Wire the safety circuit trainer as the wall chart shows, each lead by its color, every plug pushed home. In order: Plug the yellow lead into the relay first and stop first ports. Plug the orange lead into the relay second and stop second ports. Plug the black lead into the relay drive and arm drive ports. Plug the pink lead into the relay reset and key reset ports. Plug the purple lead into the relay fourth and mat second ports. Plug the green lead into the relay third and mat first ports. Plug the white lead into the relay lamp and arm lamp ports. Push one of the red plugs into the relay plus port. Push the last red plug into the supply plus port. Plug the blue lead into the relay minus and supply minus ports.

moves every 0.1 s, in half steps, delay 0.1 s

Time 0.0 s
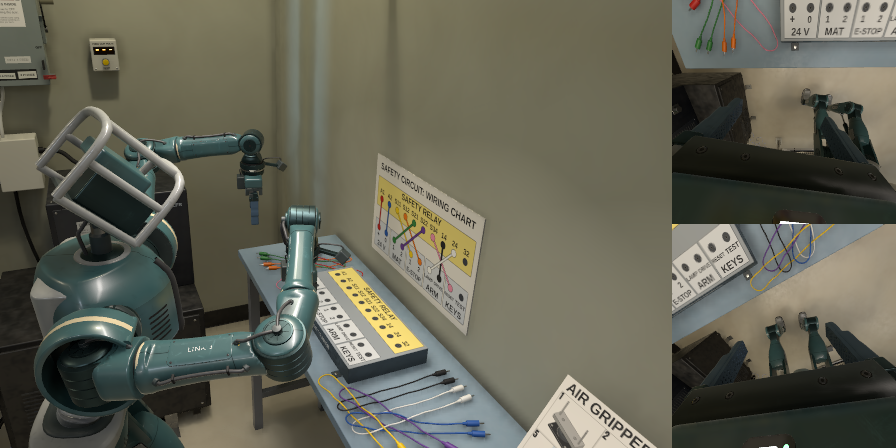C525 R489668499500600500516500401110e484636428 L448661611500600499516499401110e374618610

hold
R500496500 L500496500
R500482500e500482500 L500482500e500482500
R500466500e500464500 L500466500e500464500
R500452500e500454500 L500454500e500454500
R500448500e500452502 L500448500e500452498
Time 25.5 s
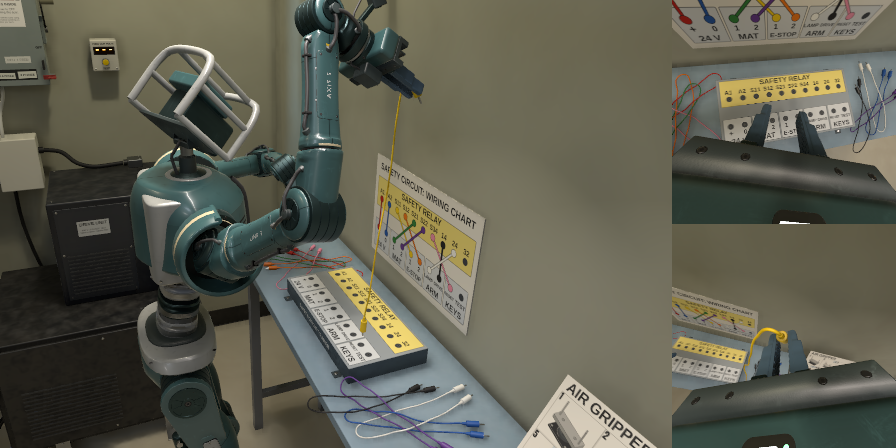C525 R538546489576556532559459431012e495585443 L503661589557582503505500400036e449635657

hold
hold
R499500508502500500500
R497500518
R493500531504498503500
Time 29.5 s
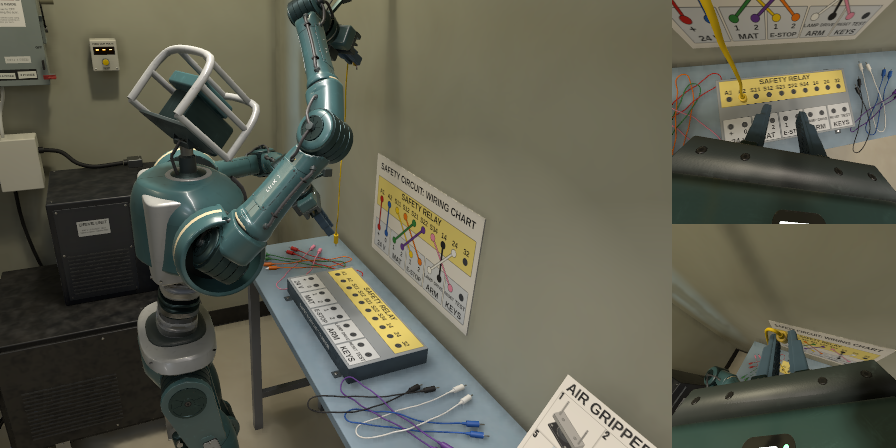C525 R515547587552554566579499439012e498568497 L503661589557582503505500400036e449635657

hold
hold
hold
hold
hold
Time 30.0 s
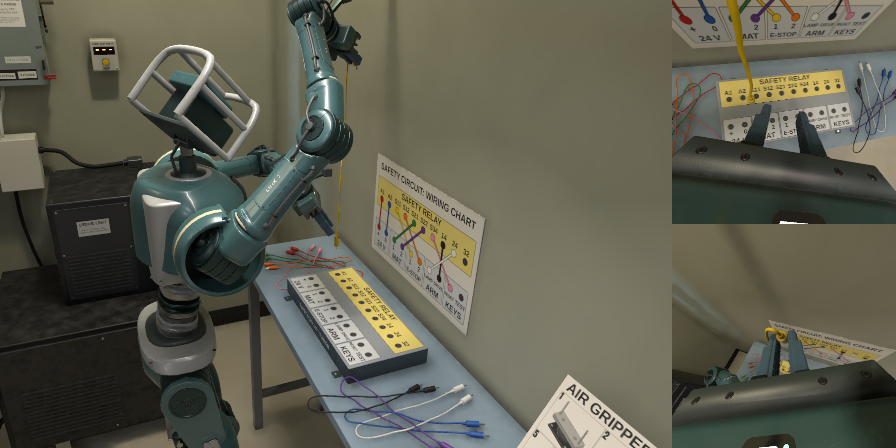C525 R515547587552554566579499439012e498568497 L503661589557582503505500400036e449635657

hold
hold
hold
hold
hold
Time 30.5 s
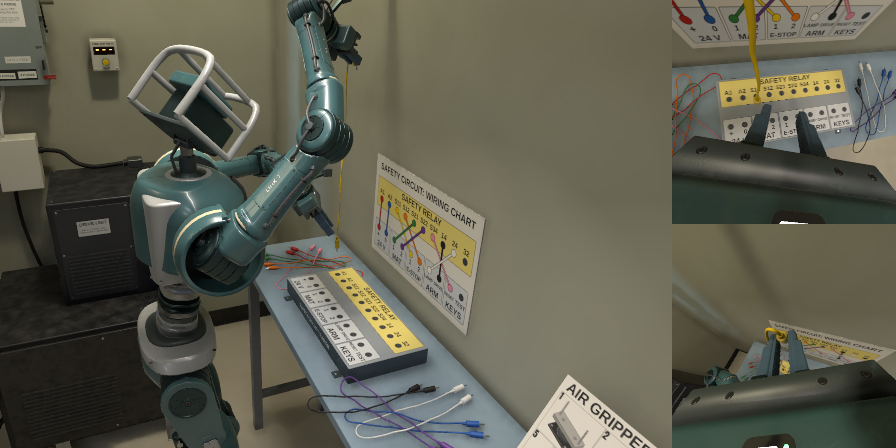C525 R515547587552554566579499439012e498568497 L503661589557582503505500400036e449635657

hold
hold
hold
hold
hold
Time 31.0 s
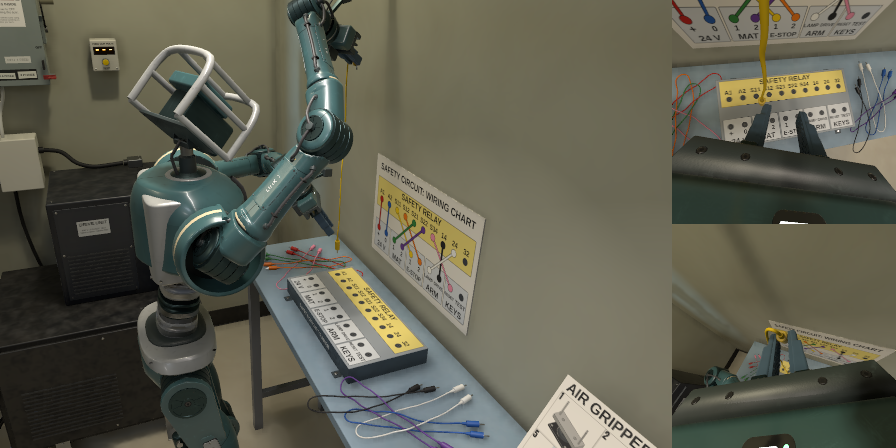C525 R515547587552554566579499439012e498568497 L503661589557582503505500400036e449635657

hold
hold
hold
hold
hold
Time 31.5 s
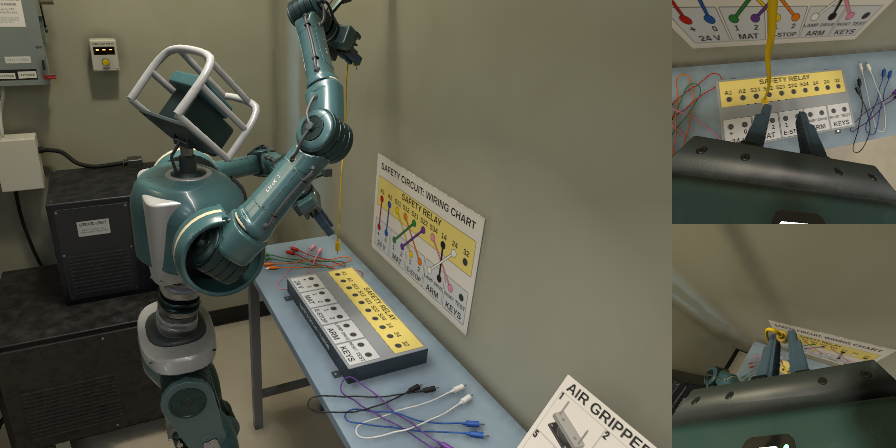C525 R515547587552554566579499439012e498568497 L503661589557582503505500400036e449635657

hold
hold
hold
L504512513
L510526524
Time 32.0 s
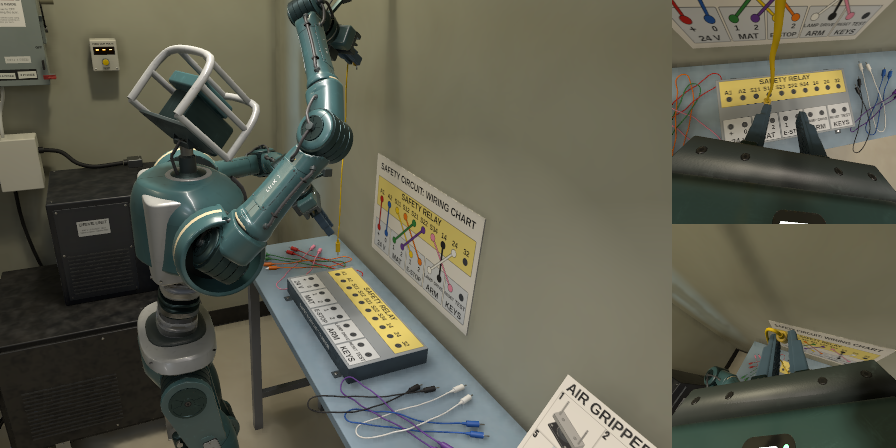C525 R515547587552554566579499439012e498568497 L503661589557582503505500400036e449635657

L517540531500500498500e469518517
L523550532e469522515
L529552521e483526505
L531550507e499526496
L527540498e508518491
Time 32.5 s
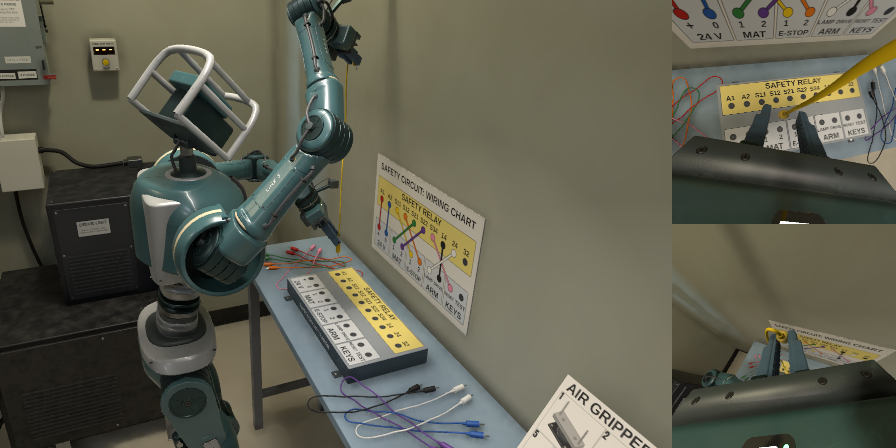C525 R515547588552554566579499439012e498568497 L509673596558582503505500400036e443640661

L519528497
L510516500
hold
L500500500
hold
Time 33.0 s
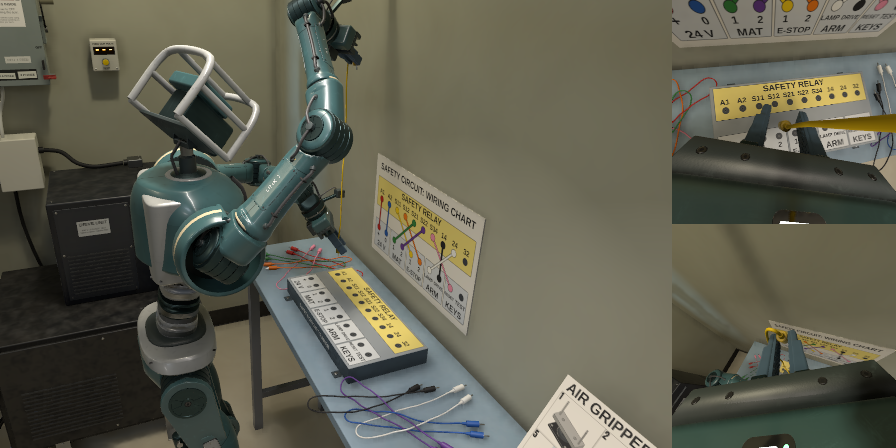C525 R515547587552554566579499439012e498568497 L513678596558582503505500400036e444643659

hold
hold
hold
L491498492
L484496489500500500464
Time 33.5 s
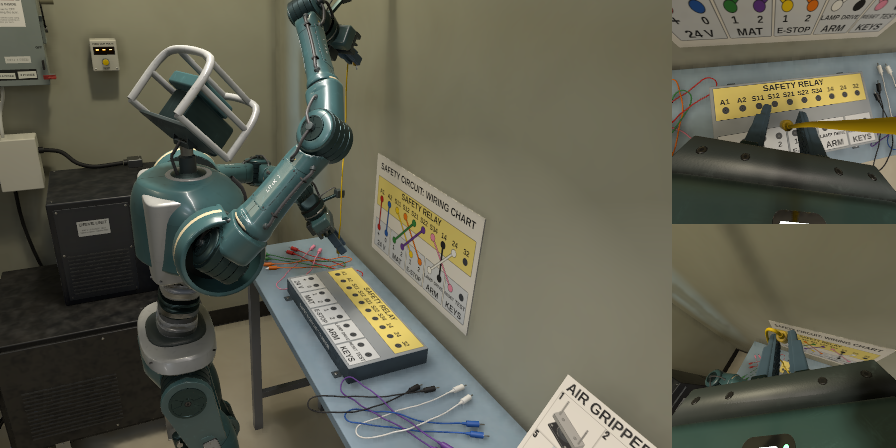C525 R515547587552554566579499439012e498568497 L513678596558582503505500400036e444643659

L487496492
hold
hold
hold
hold
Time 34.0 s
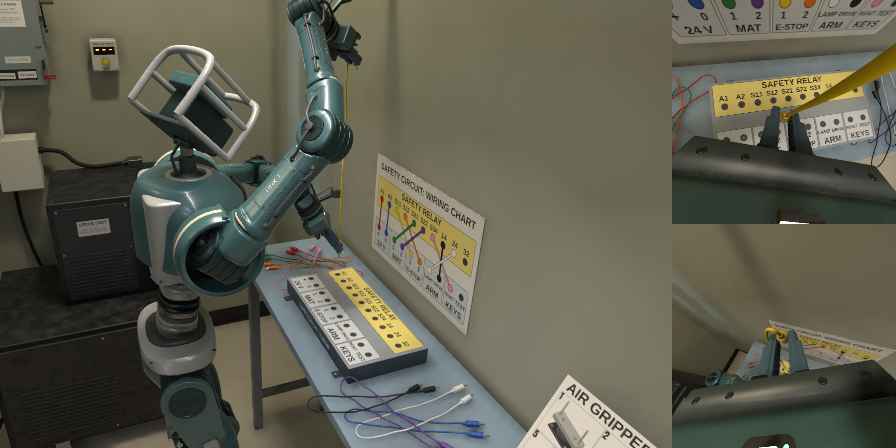C525 R515547587552554566579499439012e498568497 L511677594558582503505500400012e444643659

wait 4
R508514499498498500500 L502506502
R518534499498498502500 L503512507
R533560496495496503500e535528476 L506522513
R543578495493494505500e542538471 L509530518
R550592494493492507500e547548472 L508534522
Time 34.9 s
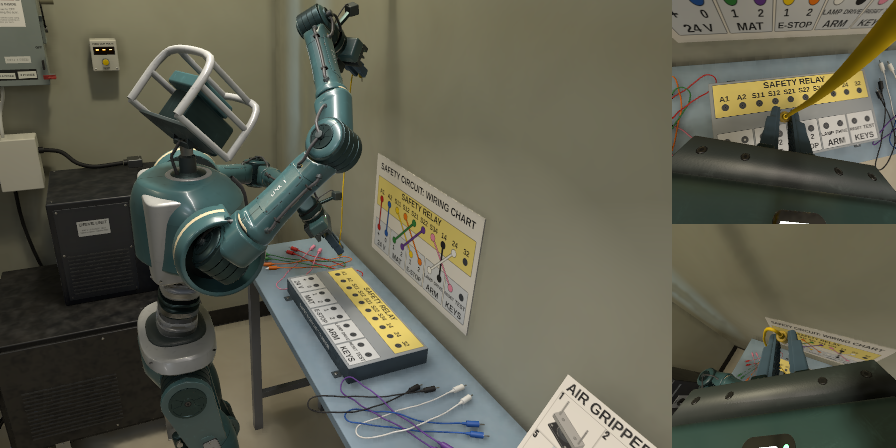C525 R520556587550556566581499441012e503572494 L511681596558582503505500400012e443644660

R554600495493494507500 L508534524
R554600495491494507500 L508534524
R552598495491494507500 L508534522
R552598495491492507500 L508536524
R554600495491492507500e528552478 L510536524502500500500
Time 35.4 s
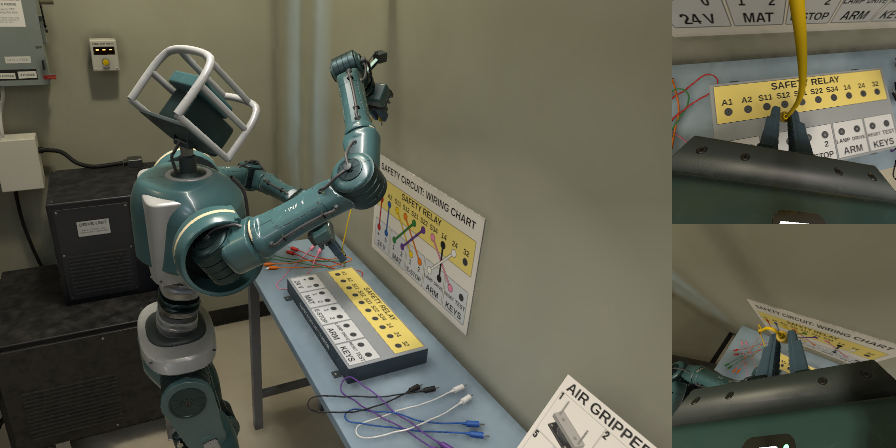C525 R535583585542564564584499446012e515587487 L514690602558582503505500400012e438648662

R554598495493494507500 L510534522
R552598493493494507500 L508534522
R552598495491494507500 L509532520
R550602494491494507500 L510532514
R541600497493494507500e514546490 L510530510e500504498
